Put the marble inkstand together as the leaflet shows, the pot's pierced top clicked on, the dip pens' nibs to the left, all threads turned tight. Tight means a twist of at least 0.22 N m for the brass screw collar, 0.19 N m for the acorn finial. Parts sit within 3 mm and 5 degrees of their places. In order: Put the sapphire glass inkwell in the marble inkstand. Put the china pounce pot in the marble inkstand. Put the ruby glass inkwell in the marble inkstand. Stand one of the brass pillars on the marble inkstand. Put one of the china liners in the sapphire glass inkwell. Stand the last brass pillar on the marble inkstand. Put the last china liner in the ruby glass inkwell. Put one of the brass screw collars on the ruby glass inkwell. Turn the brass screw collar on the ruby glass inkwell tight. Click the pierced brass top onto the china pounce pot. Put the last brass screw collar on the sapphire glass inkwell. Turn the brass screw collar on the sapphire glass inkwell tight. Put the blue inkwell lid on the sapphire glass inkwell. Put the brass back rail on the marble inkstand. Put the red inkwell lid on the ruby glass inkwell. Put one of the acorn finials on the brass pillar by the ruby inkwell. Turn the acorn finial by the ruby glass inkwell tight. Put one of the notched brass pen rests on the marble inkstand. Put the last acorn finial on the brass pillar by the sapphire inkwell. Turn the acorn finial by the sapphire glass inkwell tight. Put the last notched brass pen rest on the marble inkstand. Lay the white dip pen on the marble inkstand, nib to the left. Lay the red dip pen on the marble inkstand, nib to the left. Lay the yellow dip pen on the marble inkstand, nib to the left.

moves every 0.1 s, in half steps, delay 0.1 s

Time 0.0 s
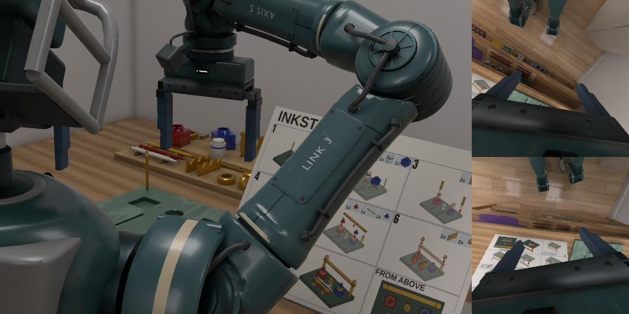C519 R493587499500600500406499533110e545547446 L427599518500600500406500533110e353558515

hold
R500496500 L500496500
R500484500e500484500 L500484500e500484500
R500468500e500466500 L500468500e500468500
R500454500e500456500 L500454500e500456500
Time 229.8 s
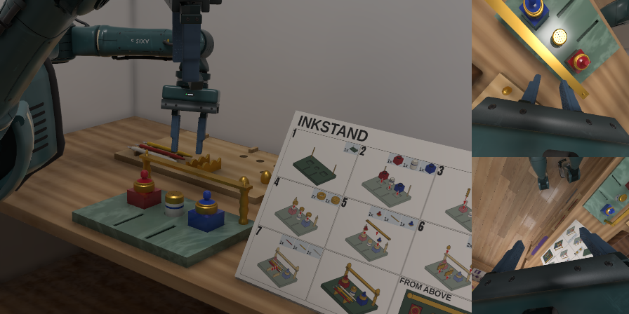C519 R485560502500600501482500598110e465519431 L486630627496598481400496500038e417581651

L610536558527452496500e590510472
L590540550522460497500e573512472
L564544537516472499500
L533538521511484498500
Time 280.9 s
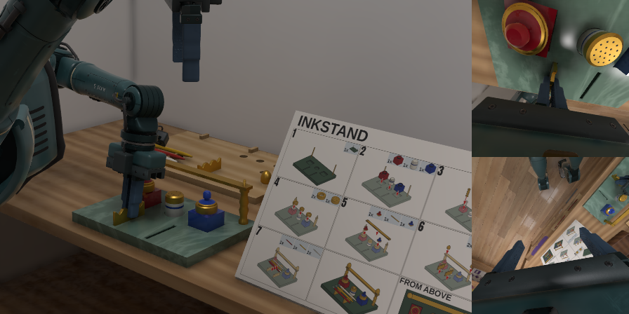C519 R485560502500600501482499598110e465520432 L455650591489598486578500437006e406593651

L500502500500500500512
hold
hold
hold
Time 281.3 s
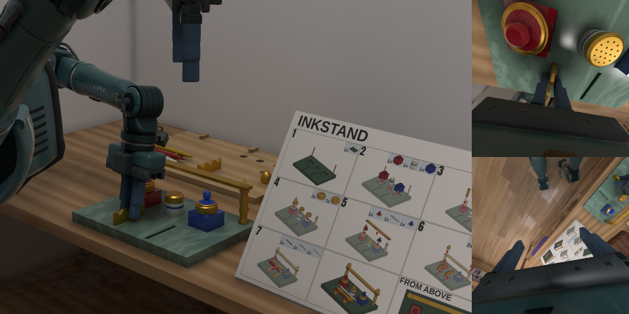C519 R485560502500600501482499598110e465520432 L455651591489598486578500437018e406593651

L500496500
L500492500
L500480500
L500464500
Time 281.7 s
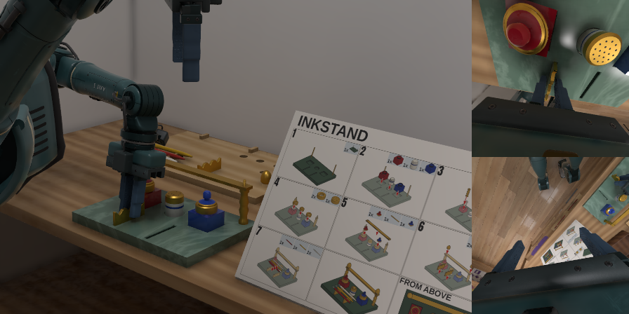C519 R485560502500600501482499598110e465520432 L455649591489598486578500437018e406592651

L503444501500498500500
L505422504
L516418513501488502520
L536428531503476501500
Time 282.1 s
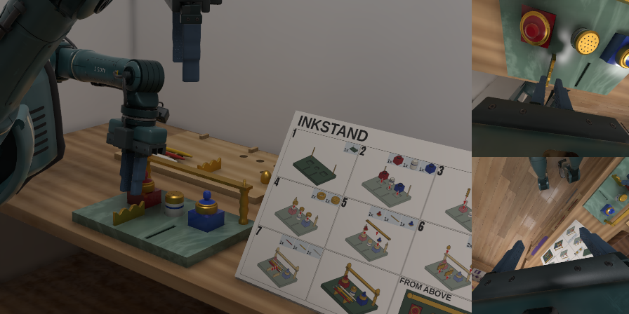C519 R485560502500600501482499598110e465520432 L456634593489598486580500440021e407589652

L562450552506460501500
L584476571506444501500
L601492584508434502500
L606500588508432502500
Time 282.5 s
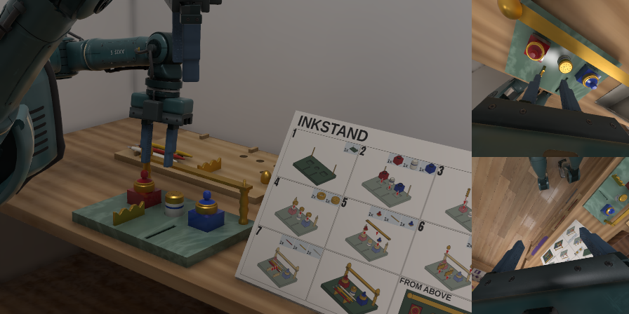C519 R485560502500600501482499598110e465520432 L472627606493599487596503473038e412589651

L605502590510430500500e548508489
L606502592510430500500
L606502592512430499500
L605502590512430499500
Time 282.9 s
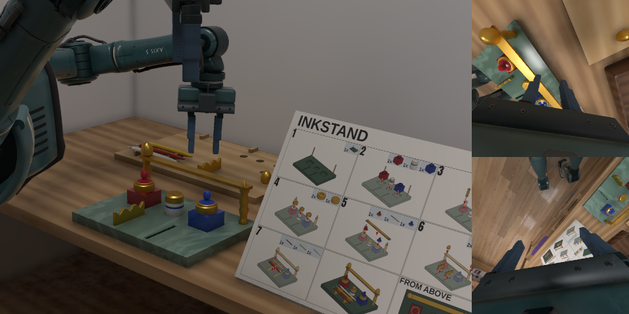C519 R485560502500600501482499598110e465520432 L493627625498599490598505522038e424591648

L606502592512430499500
L604502589510432500500
L596512584510436500500
L579526570509446499500
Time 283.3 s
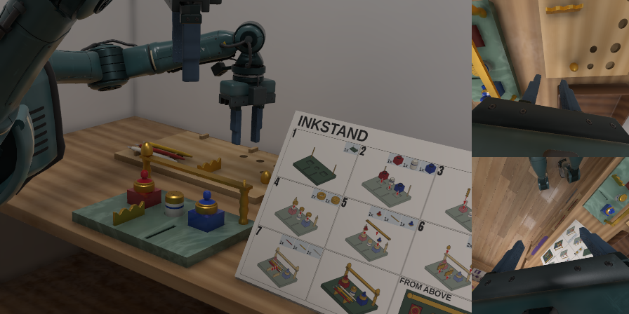C519 R485560502500600501482500598110e465520432 L514628643499600495576504565038e441590640

L555544549509462499500
L531562527506480498500
L513564513504492499500
L503550505
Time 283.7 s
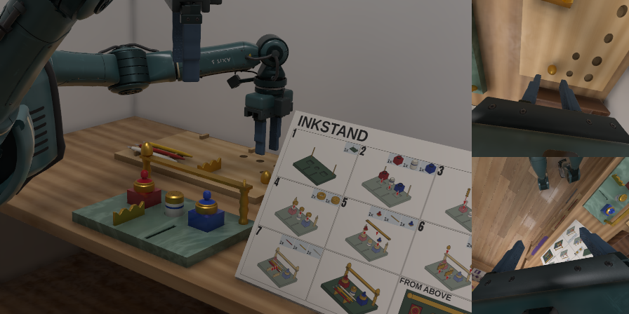C519 R485560502500600501482499598110e465520432 L521638650500600498562502578038e448592635

L503530501
hold
hold
hold
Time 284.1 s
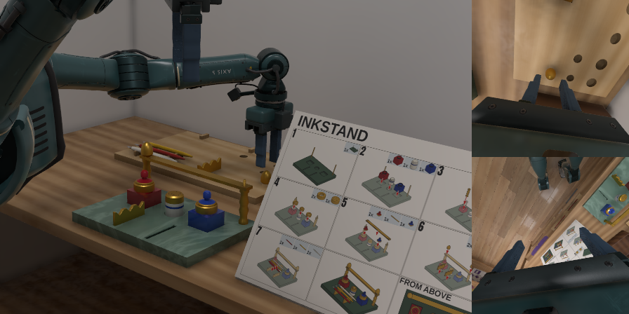C519 R485560502500600501482499598110e465520432 L522642650500600499562501578038e449593634

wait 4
L498512501
L497526502
L497540502499500498500
L498546501
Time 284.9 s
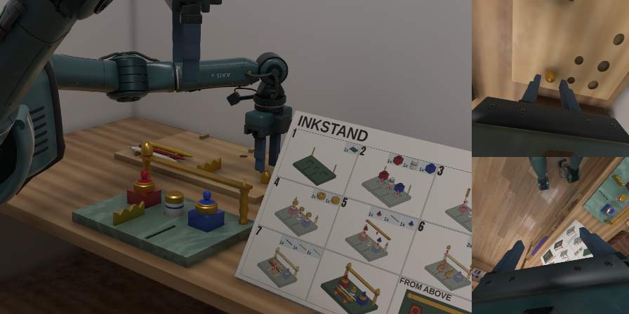C519 R485560502500600501482499598110e465520432 L521647650500600498562501578038e448595634

L500538500
L502522499
L500510500
hold
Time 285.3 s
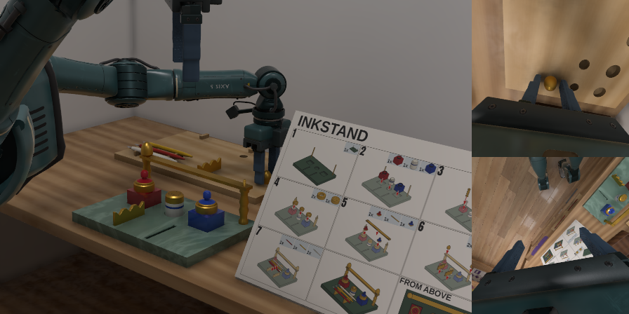C519 R485560502500600501482499598110e465520432 L521652650501600498562501578038e448597634

hold
L500500500500500500462
hold
hold
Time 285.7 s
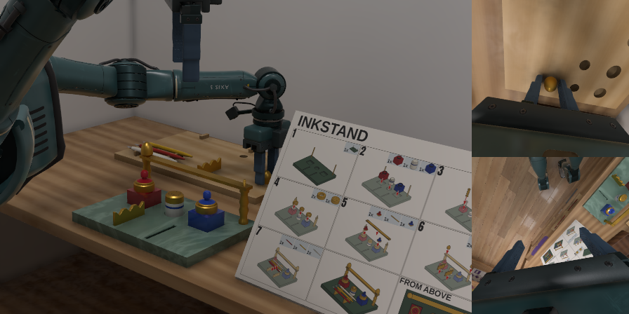C519 R485560502500600501482499598110e465520432 L521653650501600498562501578025e448597634

hold
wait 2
L500490500
L501476502503500501500
L503446501
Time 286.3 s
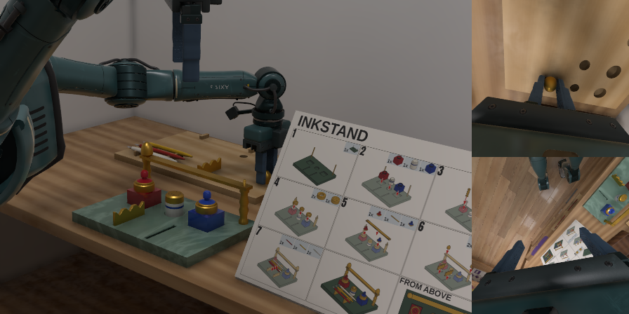C519 R485560502500600501482499598110e465520432 L521651650501600498562501578024e448596634

L501418497
L498400487500504500500
L493400468498508501500
L486426437498516501500
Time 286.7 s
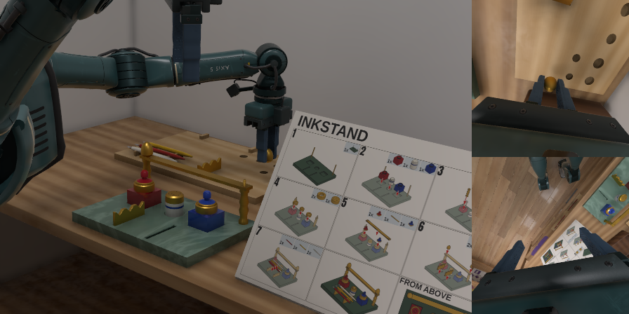C519 R485560502500600501482499598110e465520432 L521634648501600499564500577024e447590636

L479458405500524500500
L474484380501530502500
L470496368498532501500
L469502362498534501500e502502499
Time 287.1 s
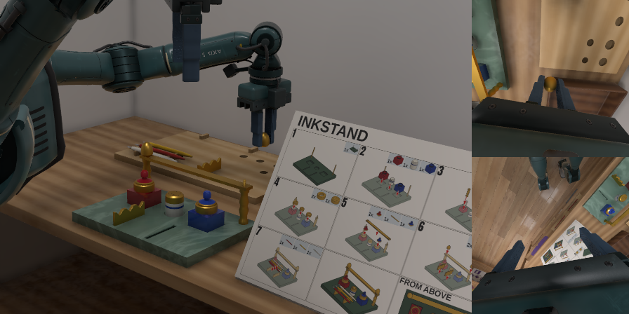C519 R485560502500600501482499598110e465520432 L517626628501600500576499565024e444592638

L468502360498534501500e510498493
L470500368498532501500e519486489
L473502378498530501500e526492482
L481502411498522501500
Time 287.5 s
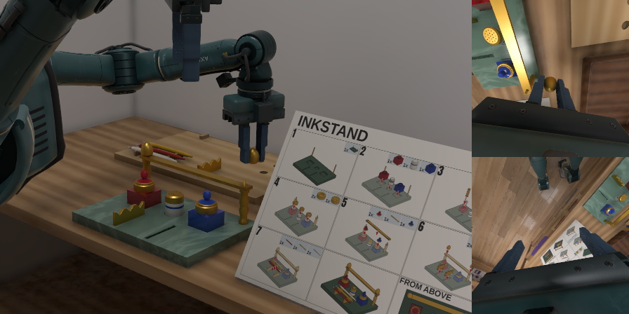C519 R485560502500600501482499598110e465520432 L511626601500600501589499545024e447590636

L486502440498516501500
L494500473
L499500491
hold
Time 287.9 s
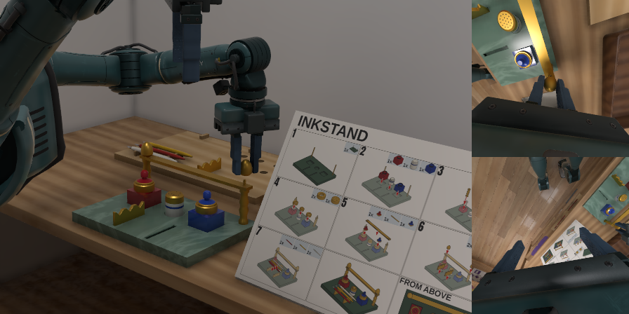C519 R485560502500600501482499598110e465520432 L508626590500600500593500537024e450591634

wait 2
L500502500
L500504500498500501500
L498506501
L499508503498502501500
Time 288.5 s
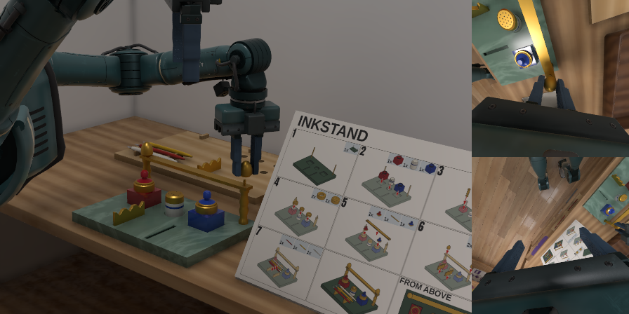C519 R485560502500600501482499598110e465520432 L508627590500600499593501537024e450591634

L499510503
L498510501
L500510500
L500510500
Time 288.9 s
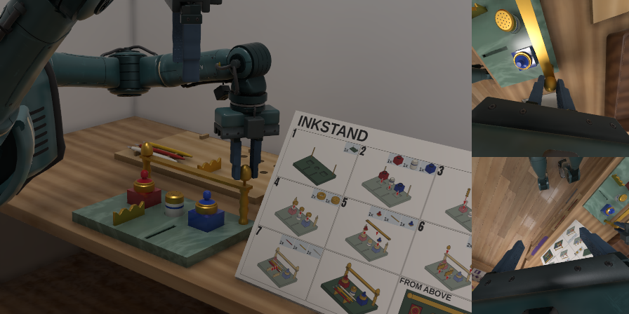C519 R485560502500600501482499598110e465520432 L508629591499600499593501536024e449592634

L500510500
L500508500
L500506500
hold
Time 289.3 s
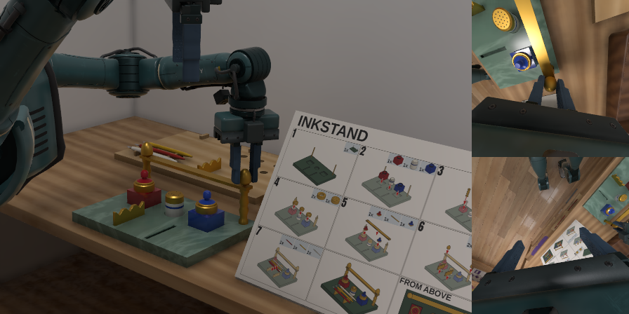C519 R485560502500600501482499598110e465520432 L508631590499600499593501536024e449593634

hold
L500502500500520500500
L500502500499558498500
L500502500499588498500
L500502500499600498500
